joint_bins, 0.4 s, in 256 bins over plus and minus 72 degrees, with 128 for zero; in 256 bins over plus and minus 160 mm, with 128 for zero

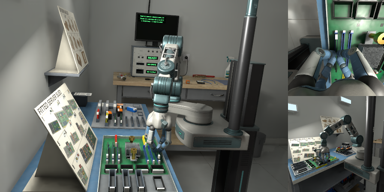R joints 33 -106 27 101 1 51 116, 324 292 42, 2 1 -100, 71 -70 0, 7, tips 0 -12 156, 15 0 156, 0 15 156, -12 0 156. Torso joints 574. Base. Camera 513 1277 486, -12 -97 -22, -99 11 7

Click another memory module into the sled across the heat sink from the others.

128 128 124 128 128 132 128 0 128 128 128 128 128 128 128 128 128 128 128 128 128 128 128 128
